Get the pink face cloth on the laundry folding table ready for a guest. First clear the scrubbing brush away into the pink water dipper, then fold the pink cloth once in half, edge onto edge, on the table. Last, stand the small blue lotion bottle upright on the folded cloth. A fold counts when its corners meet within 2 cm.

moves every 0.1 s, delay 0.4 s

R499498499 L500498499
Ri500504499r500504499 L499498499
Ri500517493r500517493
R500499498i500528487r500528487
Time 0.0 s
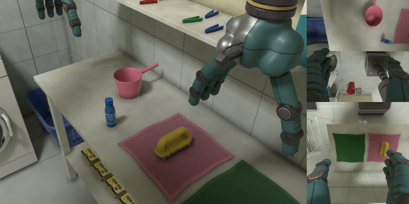C537 R552594372501600500438500579202t500381732i537616735m500616735r463616735e478466297 L415591506500600499562500421202t500620732i537383734m500383734r463383734e360455422

Ri500537478r500537478
Ri500527482r500527482
Ri500519485r500519485
Ri500510491r500510491
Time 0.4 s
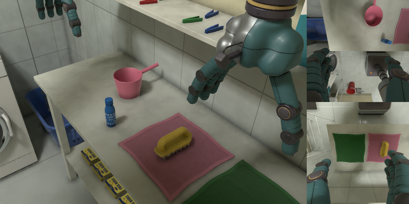C537 R552594372501600500438500579202t500381732i537632729m500616735r463632729e478466297 L415591506500600499562500421202t500620732i537383734m500383734r463383734e360455422

Ri500506495r500506495
hold
Li500497499r500497499
Li500483493r500483493
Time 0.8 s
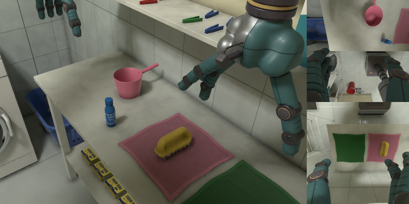C537 R552594372500600500438500579202t500380732i537661709m500616735r463661709e478466297 L415591506500600499562500421202t500620732i537383734m500383734r463383734e360455422

Li500472487r500472487
Li500463478r500463478
hold
Li500480484r500480484
hold
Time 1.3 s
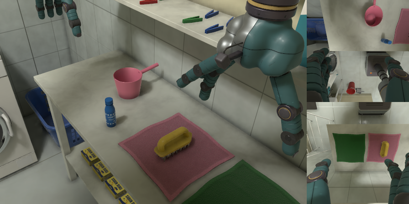C537 R552594372500600500438500579202t500381732i537664706m500616735r463664706e478466297 L415591506500600499562500421202t500620732i537373731m500383734r463373731e360455422

Li500494495r500494495
L500498498t500499500m500501500
L502499495501500499500t500494500m500506500
L505501490t500488500m500512500
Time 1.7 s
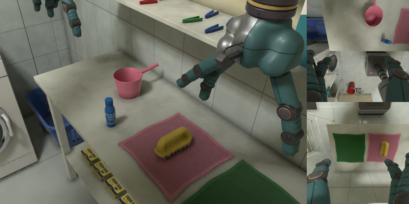C537 R552594372500600500438500579202t500381732i537664706m500616735r463664706e478466297 L415591506500600499562500421202t500620732i537340709m500383734r463340709e360455422

L511505481502500497500t500489500m500512500
L519508471504500495500t500490500m500511500
L524511462505500494500t500493500m500511500
L527513457506500494500t500494500m500511500
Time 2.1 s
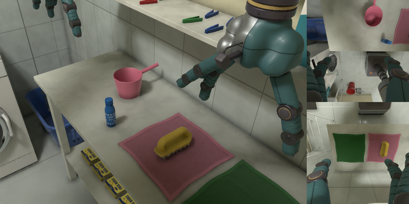C537 R552594372500600500438500579202t500381732i537664706m500616735r463664706e478466297 L416592506500600500562500421202t500618732i537336706m500385735r463336706e360455421

L528514455506500493500t500494500m500511500
L528514455505500493500t500493499m500511500
L528514456505500492500t500492499m500511500
L528514457505501493500t500492499m500511500
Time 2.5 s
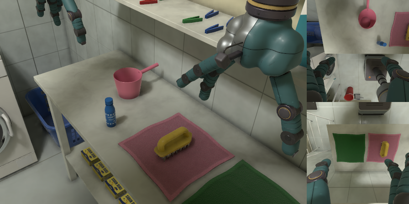C537 R552594372500600500438500579202t500381732i537664706m500616735r463664706e478466297 L425597493507600506562500422172t500604733i537336706m500403735r463336706e359448413

L528514456505501493500t500492500m500512500
L528514456505500493500t500491500m500512500
L528515456505500493500t500491500m500512500
L528515456505500493500t500490500m500512500
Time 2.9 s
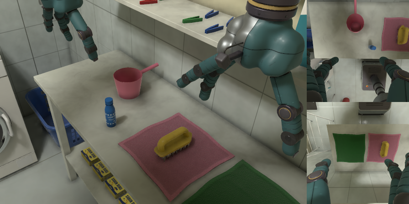C537 R552594372500600500438500579202t500381732i537664706m500616735r463664706e478466297 L436603477516598514562501422153t500596732i537336706m500415735r463336706e360444407

L528515456505500493500t500490500m500512500
L528516456505500493500t500490500m500512500
L528516456505501493500t500490500m500512500
L528515457506501493500t500490500m500512500
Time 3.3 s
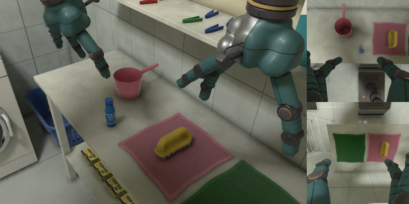C537 R552594372500600500438500579202t500381732i537664706m500616735r463664706e478466297 L449610458526594522562501422130t500587732i537336706m500429735r463336706e369442396

L528516459506500493500t500490500m500512500
L529519460506500493500t500489500m500512500e552526447
L530524463505500493500t500488500m500505500e552533448
L532527467505501493500t500488500m500505500e550539452
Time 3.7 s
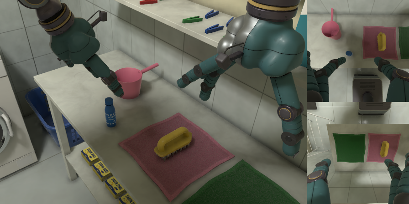C537 R552595372500600500438500579202t500381732i537664706m500616735r463664706e478466297 L464618437537588529562500422101t500575732i537336706m500445735r463336706e392444374

L532530472505501494500t500488500m500503500e547544457
L533533476505501494500t500488500e545549461
L531534480505500494500t500488500e540551466
L529532482504500494500t500499500m500502500e533550469
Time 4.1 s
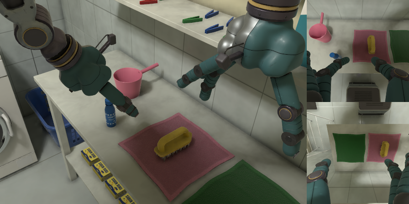C537 R552595372500600500438500579202t500381732i537664706m500616735r463664706e478466297 L477628421546581537563500422077t500562732i537336706m500457735r463336706e413457350

L522525486503501495500t500494498i500504504m500511497r500504504
L514516490502501497500t500497500i500500501m500500499r500500501
R497497501 L506508496t500495500m500498500
L502502499t500496501
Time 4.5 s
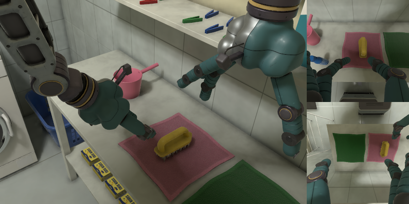C537 R552595372501600500438500579202t500381732i537664706m500616735r463664706e478466297 L492642412552574543563501422061t500549732i537336706m500459735r463336706e429477333

Lt500497499i500501500m500504499r500501500
Lt500491498i500505504m500515497r500505504
Lt500499500i500497497m500498501r500497497
Li500494494r500494494
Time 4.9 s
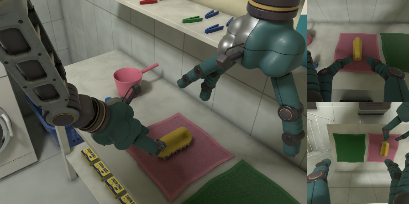C537 R552594372500600500438500579202t500381732i537664706m500616735r463664706e478466297 L498648408555571545563501422055t500546732i537336707m500463733r463336707e433484328

Li500490491r500490491
R498498500 L497497501i500494494r500494494
Li500496496r500496496
Li500494494r500494494
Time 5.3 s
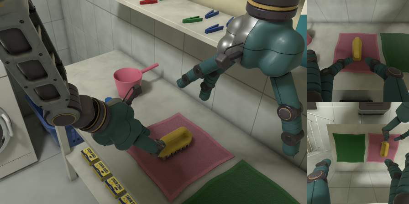C537 R552594372500600500438500579202t500381732i537664706m500616735r463664706e478466297 L498648408555571544562500422046t500541731i537343713m500467733r463343713e433484329

Li500494494r500494494
Li500494494r500494494
L499499500i500494494r500494494
L501503503
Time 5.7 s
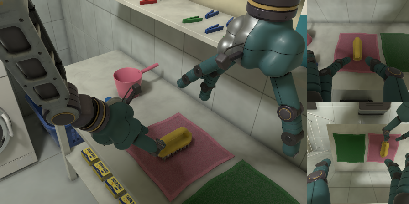C537 R552595372500600500438500579202t500381732i537664706m500616735r463664706e478466297 L498648408555571544562500422054t500543732i537342712m500460735r463342712e432484329

L504508506i500493494r500493494
L508514510
L512518512500500499500e514524510
L512519513
L512516511
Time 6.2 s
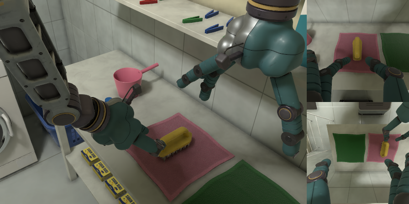C537 R552594372500600500438500579202t500381732i537664706m500616735r463664706e478466297 L498650409555571544562500422054t500543732i537342712m500460735r463342712e434486330

L509511509
L506508506
L502503503
L500499501
